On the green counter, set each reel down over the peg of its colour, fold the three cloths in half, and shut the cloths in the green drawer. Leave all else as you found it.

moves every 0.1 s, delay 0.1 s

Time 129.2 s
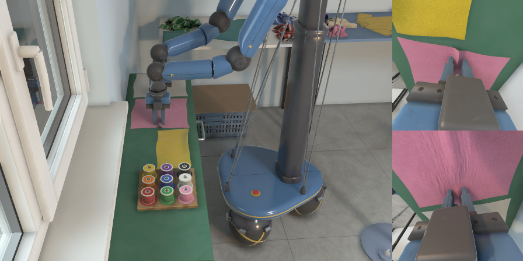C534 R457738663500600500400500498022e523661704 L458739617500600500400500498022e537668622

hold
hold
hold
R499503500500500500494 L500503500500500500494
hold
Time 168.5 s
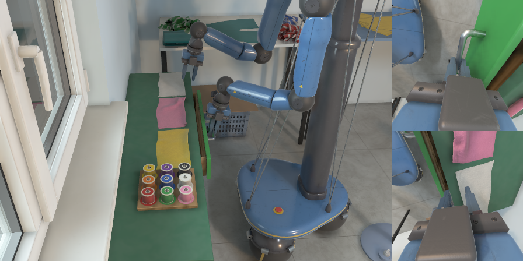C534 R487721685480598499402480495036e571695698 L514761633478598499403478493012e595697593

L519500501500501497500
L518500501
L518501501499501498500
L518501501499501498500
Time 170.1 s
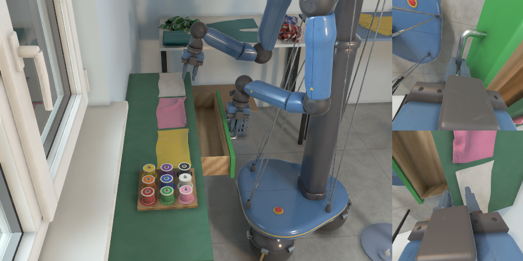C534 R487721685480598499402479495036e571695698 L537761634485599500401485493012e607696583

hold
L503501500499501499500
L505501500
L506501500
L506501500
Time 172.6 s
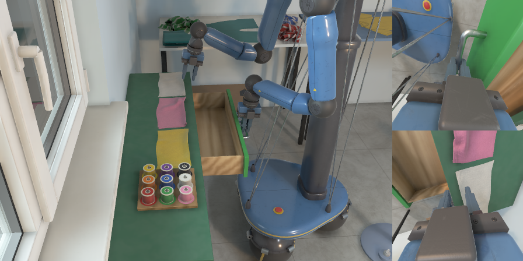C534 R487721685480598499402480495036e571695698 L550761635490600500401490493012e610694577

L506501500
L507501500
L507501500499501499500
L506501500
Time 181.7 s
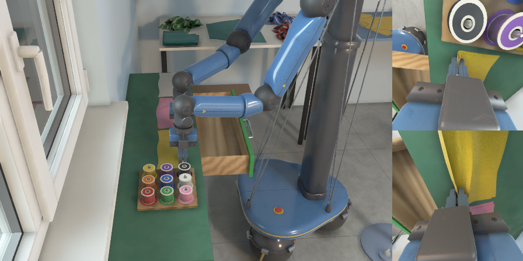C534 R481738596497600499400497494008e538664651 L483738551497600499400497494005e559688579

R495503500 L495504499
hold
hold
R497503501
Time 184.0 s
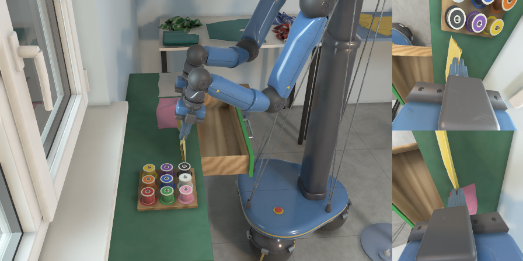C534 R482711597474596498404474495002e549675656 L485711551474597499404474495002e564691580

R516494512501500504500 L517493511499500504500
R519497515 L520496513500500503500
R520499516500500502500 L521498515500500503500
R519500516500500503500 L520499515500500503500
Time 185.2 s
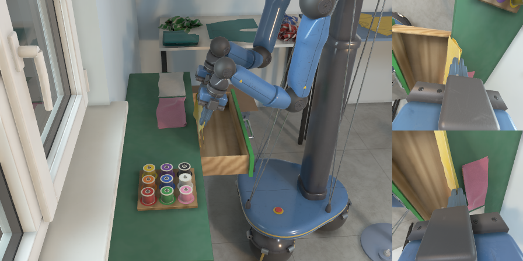C534 R500713622468595498405468495002e567691677 L502713576468595499405468495002e589697592

R503517513501500498500 L503516512500500498500
R501521508501500497500 L502521506500500497500
R500524503501500497500 L501524502500500497500
R500525501501501497500 L500525500500499497500
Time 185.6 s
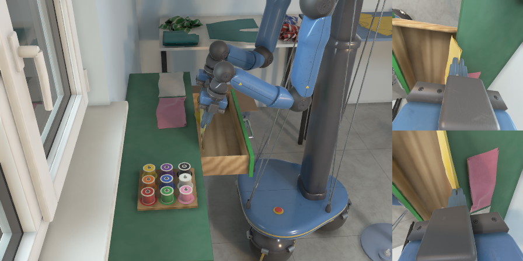C534 R501720626471596498404471495002e569693680 L503720580471596500404471496002e591697592

R500521500500501497500 L500521499500499497500
R500517500500500498500 L501516499499500498500
R500511501501500499500 L501511500499500499500
R500507501501500499500 L500507500500500499500
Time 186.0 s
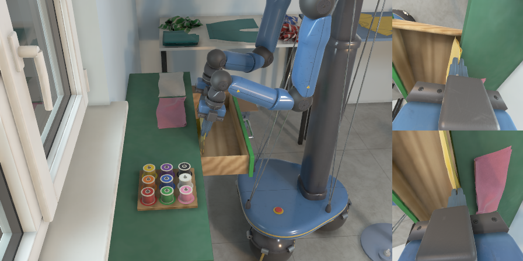C534 R501729626475597499403475495002e570693682 L503729580475597499403475495002e593697593

L500503499
L500501499
hold
hold
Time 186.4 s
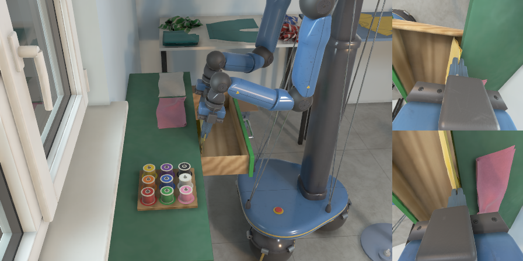C534 R501729626475597499403475495002e570693682 L503730580475597500403475495002e593697593

hold
hold
hold
hold
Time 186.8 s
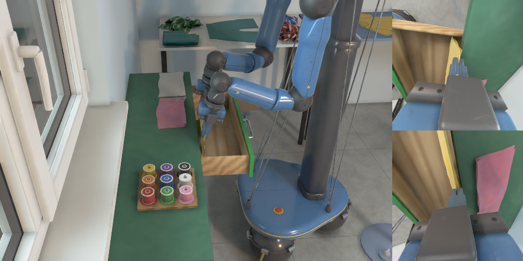C534 R501729626475597499403475495002e570693682 L503730580475597500403475495002e593697593

hold
hold
hold
hold
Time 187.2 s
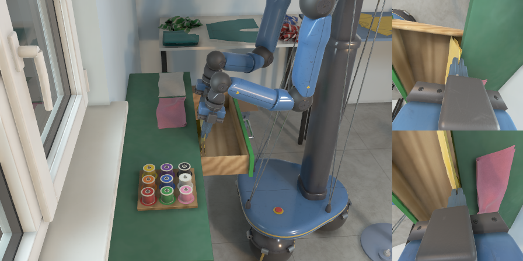C534 R501729626475597499403475495002e570693682 L503730580475597500403475495002e593697593

hold
hold
hold
R500503500 L500502499
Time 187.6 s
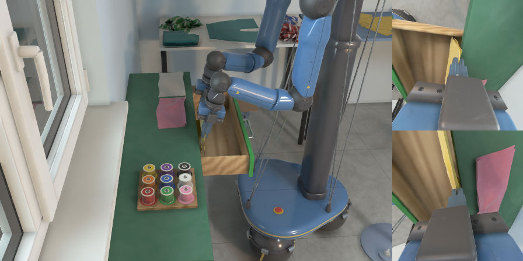C534 R501729626475597499403475495002e570693682 L503730580475597500403475495002e593697593

R500506500 L500505499
R500510501 L500509500
R499513501 L501512500
R499515500 L501515499499499500500
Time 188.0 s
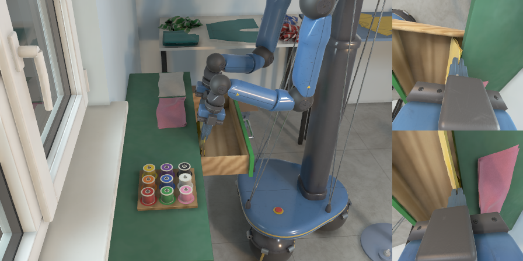C534 R501733626475597499403475495002e570693682 L503733580475597500403475495002e593697593

R500517500 L501516499
R501518501 L501516500
R502518501 L502517500499500500500
R503517500 L504516499
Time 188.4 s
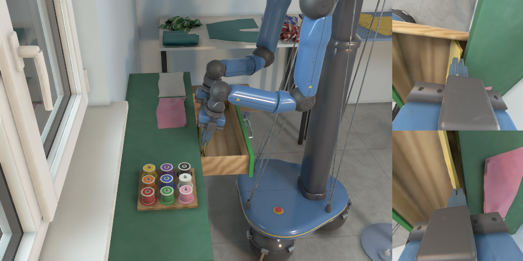C534 R501741626475597499403475495002e571694683 L504741580476597499403476495002e596697593

R506516500 L507515499499500501500
R508514501500500501500 L509515500
R510514501 L511514500500500501500
R512513501500500501500 L512512500
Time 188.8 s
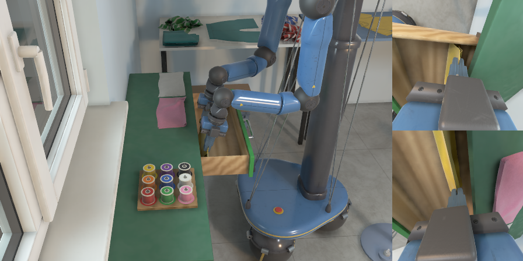C534 R504747626475597498403475495002e574695685 L507747580474597498403474495002e601697594

R514512501 L514512500500500501500
R514511501501500501500 L514511500
R514510501 L514510500499500501500
R514511501 L515510500
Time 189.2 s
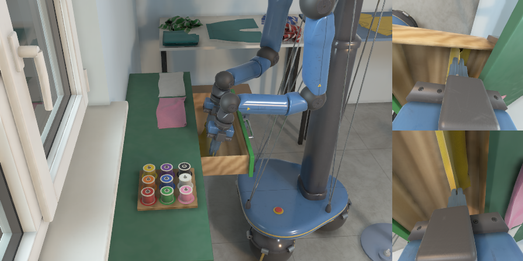C534 R510752626473596499404473494002e577695687 L512751580473596499404473495002e606696595

R514510501500500501500 L515510500
R515509501 L515510500
R516509501 L516508500500499501500
R516508501 L517507500
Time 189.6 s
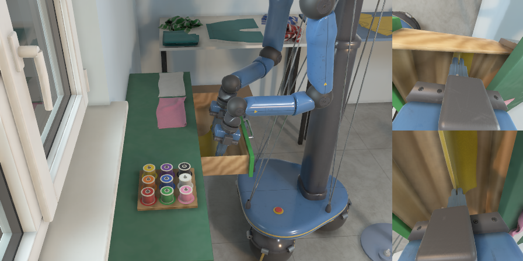C534 R516756627472596499404472495002e581696691 L519756581473596498404473495002e612695596

R516506502 L516506500500500500500
R514505501 L514504500
R511504501 L511503500
R508503501 L507503500
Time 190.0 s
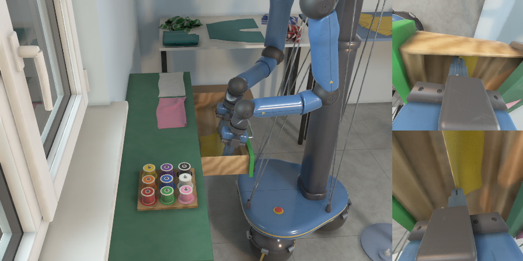C534 R522758627472596499404472494002e584697694 L525758581472596499404472494002e619694598

R505502500 L505502499
hold
L501500499
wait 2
R500501501500500500522 L500500499499500500522
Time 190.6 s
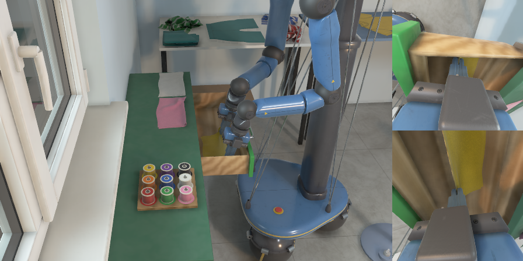C534 R524759627472596499404472494002e584697695 L527759581472596499404472495002e621693598

hold
hold
R500500499
hold
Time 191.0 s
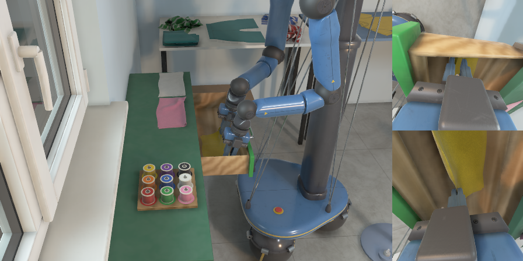C534 R524759628472596498404472494003e585697695 L527759581472596498404472495023e621693598

hold
hold
hold
hold
R502493500 L502493501
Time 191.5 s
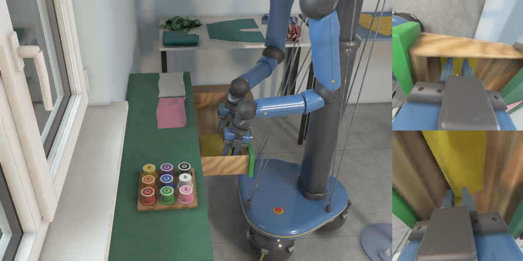C534 R524759627472596499404472494024e584697695 L527759581472596498404472495024e621693598

R503486501 L503486501
R504477502 L504477502
R503469504500500499503 L503469504500500499503
R498463508501500497500 L498463508500500497500
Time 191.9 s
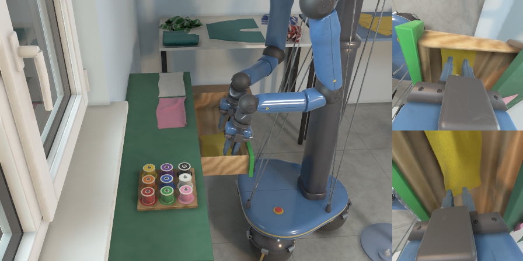C534 R525749628473596498404473494024e585697696 L528749582473596498404473495024e623693598

R492461513501500495504 L491461513501500496504
R487465519500500495500 L487465519501500495500
R485472525500501496500 L486472524500500495500
R484482533501501497500 L484481533500500497500
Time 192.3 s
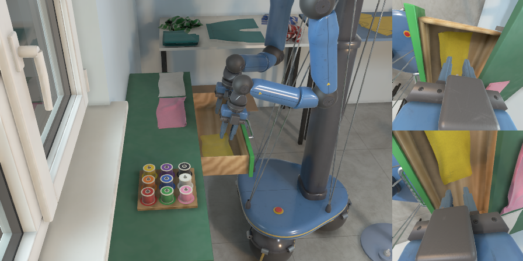C534 R521734636479598499402479495028e584697695 L523734590479598498402479495028e613695593

R484491539501500498500 L484491540500500498500
R484495542501500498500 L484495543501500498500
R483496543500500498504 L483495543501500498504
R483496543 L483496543501500498500
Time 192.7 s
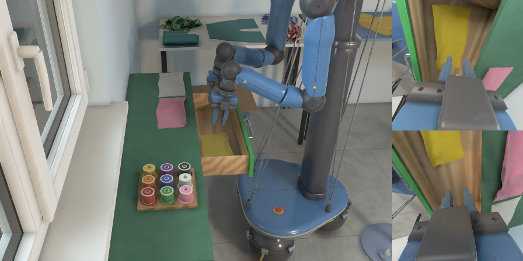C534 R514731652483598499402483495028e585697698 L517731606482598498402482494028e604696591

R483496543501500499505 L483496543501500498505
R483496543501500498500 L483496543500500498500
R483495543501500498506 L483495543500500498506
R483495543 L484495543
